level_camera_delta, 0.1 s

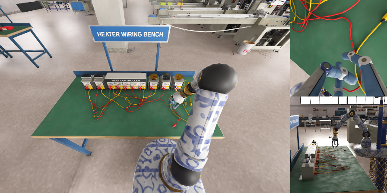R 195 632 471, -46 88 10, 87 47 -17, 26, tips 0 28 103, 15 9 147, -15 9 147. Base. Head 0 49. Camera 712, 0 75 66, 100 0 0

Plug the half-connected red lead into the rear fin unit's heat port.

R521502467498458500501t500500500i500500499m500500500 B500500500
